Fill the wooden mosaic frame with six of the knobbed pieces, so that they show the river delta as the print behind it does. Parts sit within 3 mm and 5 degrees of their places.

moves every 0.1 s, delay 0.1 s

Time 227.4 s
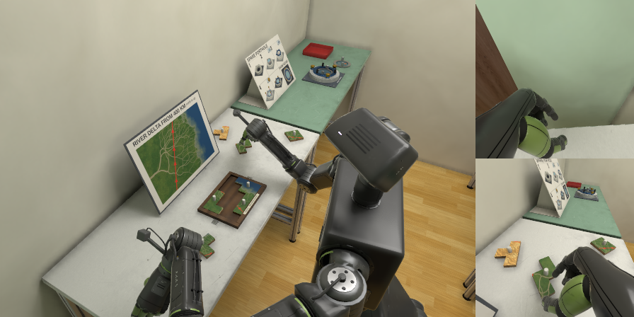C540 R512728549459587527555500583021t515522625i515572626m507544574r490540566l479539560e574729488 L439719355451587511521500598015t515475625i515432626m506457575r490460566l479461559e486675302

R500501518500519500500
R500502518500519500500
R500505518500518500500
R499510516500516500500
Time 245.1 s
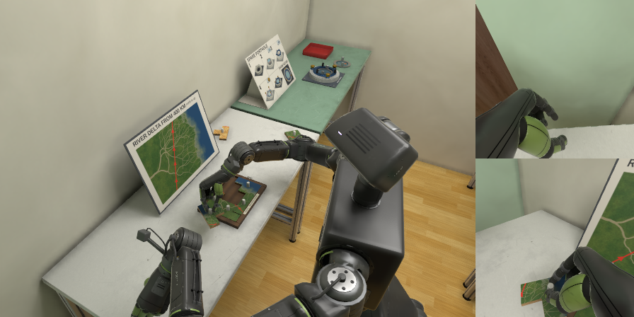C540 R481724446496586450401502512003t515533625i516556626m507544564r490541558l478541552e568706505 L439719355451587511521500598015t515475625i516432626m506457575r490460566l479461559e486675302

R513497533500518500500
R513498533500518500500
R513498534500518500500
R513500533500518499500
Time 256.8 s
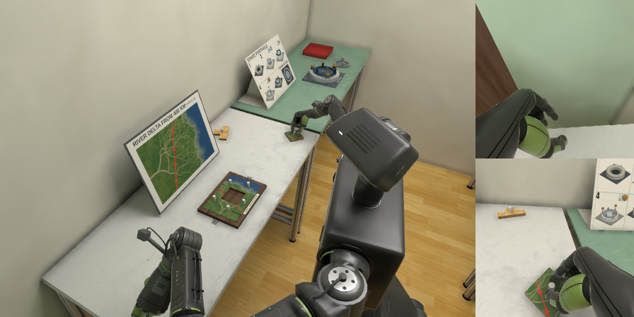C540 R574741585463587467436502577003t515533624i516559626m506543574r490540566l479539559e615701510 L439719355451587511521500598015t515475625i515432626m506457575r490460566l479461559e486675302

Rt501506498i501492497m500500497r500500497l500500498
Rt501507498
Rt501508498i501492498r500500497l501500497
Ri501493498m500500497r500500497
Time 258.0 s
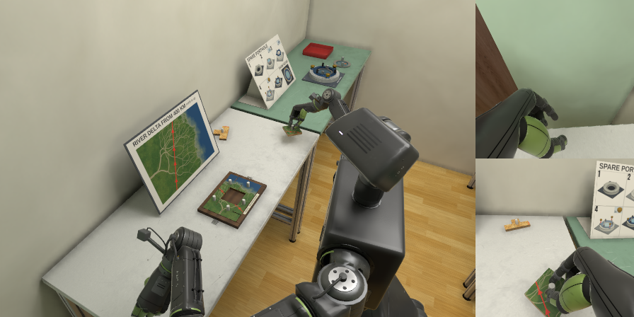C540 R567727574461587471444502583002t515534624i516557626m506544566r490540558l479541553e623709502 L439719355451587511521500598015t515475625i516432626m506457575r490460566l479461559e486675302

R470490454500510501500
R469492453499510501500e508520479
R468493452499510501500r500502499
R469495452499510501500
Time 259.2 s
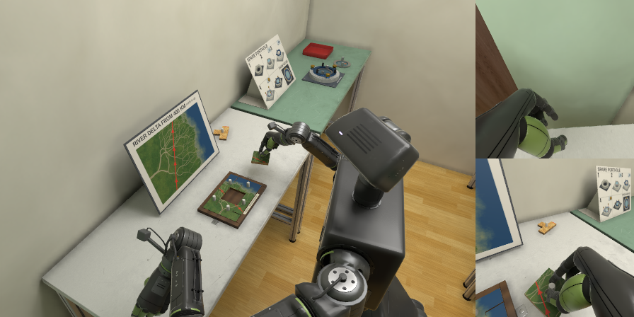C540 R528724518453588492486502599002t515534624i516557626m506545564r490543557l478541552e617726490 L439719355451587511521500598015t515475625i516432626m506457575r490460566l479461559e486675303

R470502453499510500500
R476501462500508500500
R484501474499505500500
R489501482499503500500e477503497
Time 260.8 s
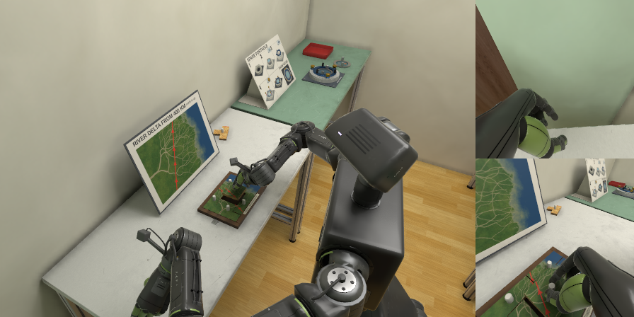C540 R502733481453588506515501599002t515534624i516557626m506545564r490543557l478541552e567692511 L439719355451587511521500598015t515475625i516432626m506457575r490460566l479461559e486675302

R501506498
hold
hold
R501499500
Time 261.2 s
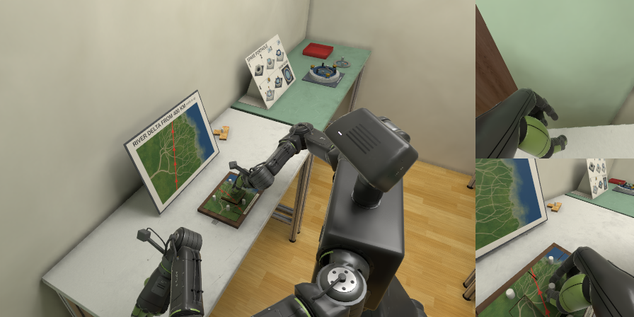C540 R501735480452588506515502599002t515534624i516557626m506545564r490543557l478541552e566693510 L439719355451587511521500598015t515475625i515432626m506457575r490460566l479461559e486675302

hold
hold
R501499501
hold
R501499501
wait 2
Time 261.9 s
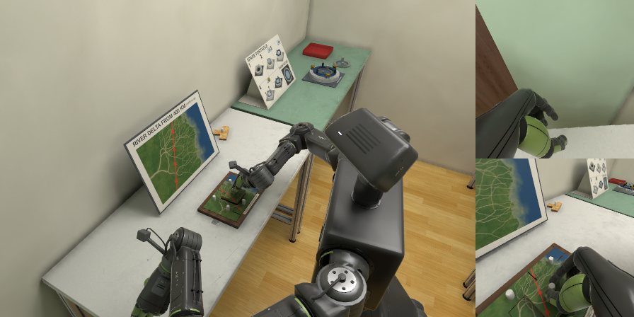C540 R501735480452588506515502599002t515534624i516557626m506545564r490543557l478541552e567693510 L439719355451587511521500598015t515475625i516432626m506457575r490460566l479461559e486675302

R501501501502501500500
R501502502
R501503501502501501500
R501503500t502508498
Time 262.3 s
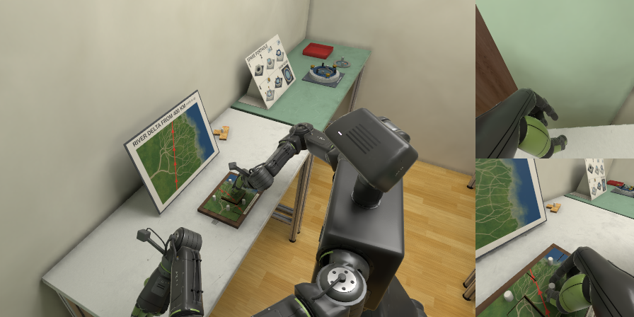C540 R501736481453588508516500599002t515534624i516557626m506545564r490543557l478541552e566693510 L439719355451587511521500598015t515475625i516432626m506457575r490460566l479461559e486675302

R501503499500500500500
R500503500
R500504500
R501505500
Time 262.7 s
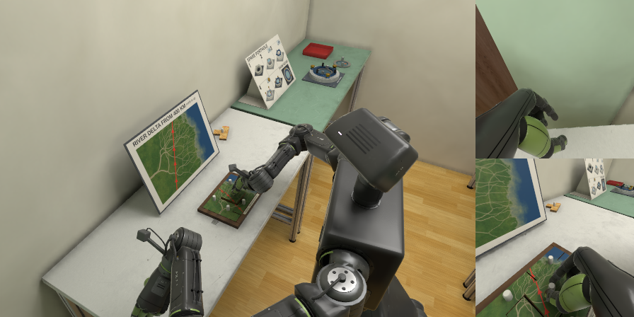C540 R501738481452588508517500599002t516534624i516557626m506545564r490543557l478541552e566694510 L439719355451587511521500598015t515475625i516432626m506457575r490460566l479461559e486675302

R501504500
R501503500
R501502499
hold
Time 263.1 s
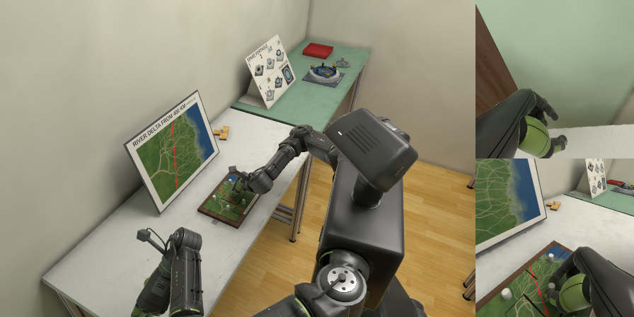C540 R501740481452587508517500599002t516534624i516557626m506545564r490543557l478541552e567695510 L439719355451587511521500598015t515475625i516432626m506457575r490460566l479461559e486675302

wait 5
R501500499
hold
hold
Rt501506498i501495498
R501501500t500502499i500498499
Rt500499500i500501500
Rt500496500i500503500
Rt500495500i499505500
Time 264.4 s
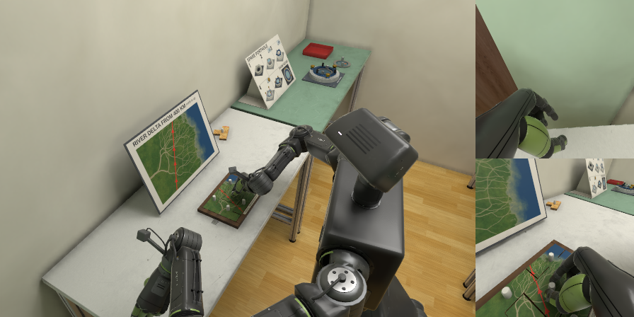C540 R501741481452587508517500599003t516533624i516558626m506545564r490543557l478541552e567696509 L439719355451587511521500598015t515475625i516432626m506457575r490460566l479461559e486675302

Rt500490500i499512500m500500502r500500503l500499502
Rt499494500i499509500m500497505r500498506l501497503
Rm500499504r500499504l501497504
R501498500i500501500r499500503l501498503
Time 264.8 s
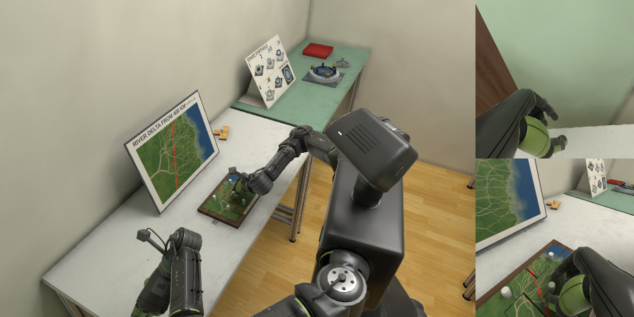C540 R501741481452588508517500599016t516525624i515568626m506544566r490542560l478540554e567696509 L439719355451587511521500598015t515475625i515432626m506457575r490460566l479461559e486675302

R501497500m500500502r500500502
Ri500499500m500500502r500500502l500500502
Rm500500502r500500502
Rm500500502r500500502
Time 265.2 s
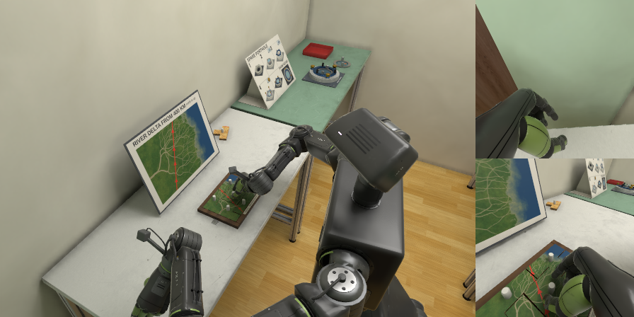C540 R501740481452588508517500599017t515525624i515569626m506543570r490541564l479538557e567696509 L439719355451587511521500598015t515475625i516432626m506457575r490460566l479461559e486675302

Rm500500502l500500501
R501493500m500500502r500499501
R501481500m500500502l500501501
R501469500m500500502r500499501e493476505
R502461500e489458507
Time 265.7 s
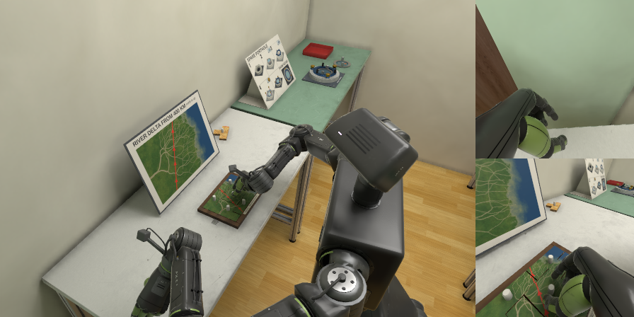C540 R501737481452588508517500599016t515525624i515569626m506543572r490541565l479538559e567694510 L439719355451587511521500598015t515475625i516432626m506457575r490460566l479461559e486675302

R505456501e493448509
R510455503m500501501e501449508
R517461506e511462507
R524476509e521478509
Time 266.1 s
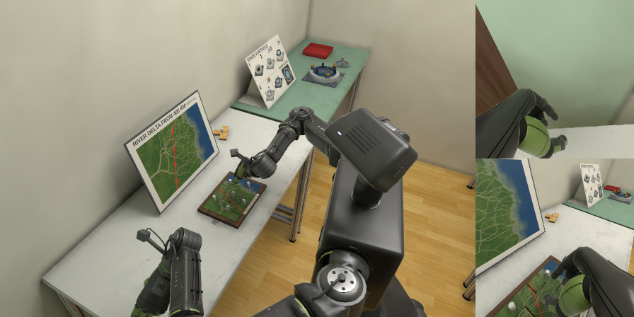C540 R503719482452587508516500599016t515525624i515568626m506543574r490540566l478539559e564675513 L439719355451587511521500598015t515475625i516432626m506457575r490460566l479461559e486675302

R525490510
R520499508
R513500505
R506500501
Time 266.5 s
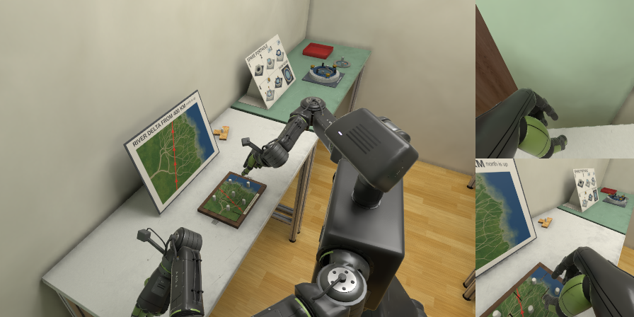C540 R512713485452587508516500599017t515525624i515568626m506544574r490540566l478539559e574669517 L439719355451587511521500598015t515475625i515432626m506457575r490460566l479461559e486675302

hold
hold
hold
R501499500
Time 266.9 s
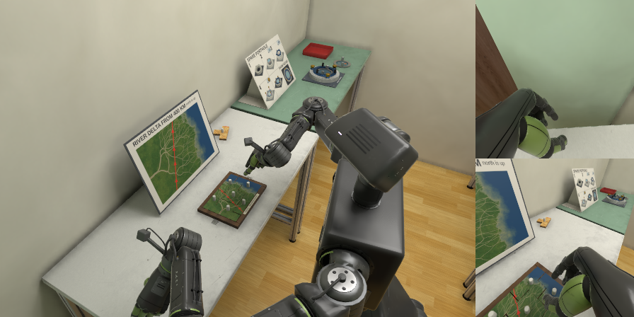C540 R513714486452587508516500599017t515525624i515568626m506544574r490540566l478539559e575669517 L439719355451587511521500598015t515475625i516432626m506457575r490460566l479461559e486675302

hold
hold
hold
hold
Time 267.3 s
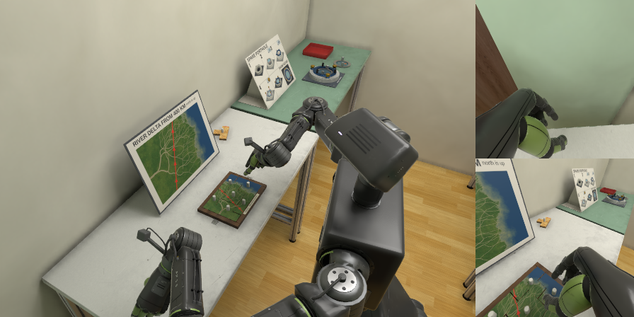C540 R513714486452587508517500599017t515525624i515568626m506544574r490540566l478539559e575669517 L439719355451587511521500598015t515475625i515432626m506457575r490460566l479461559e486675302

hold
hold
hold
hold
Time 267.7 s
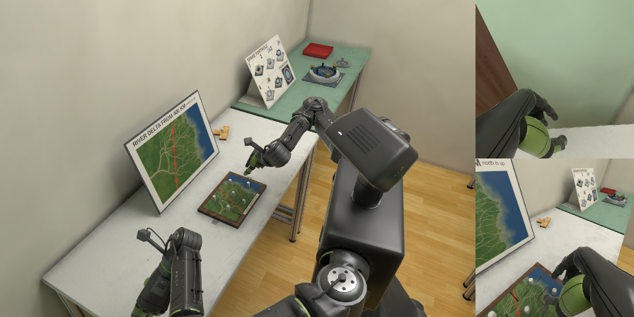C540 R513714486452587508517500599017t515525624i515568626m506544574r490540566l478539559e575669517 L439719355451587511521500598015t515475625i515432626m506457575r490460566l479461559e486675302

done
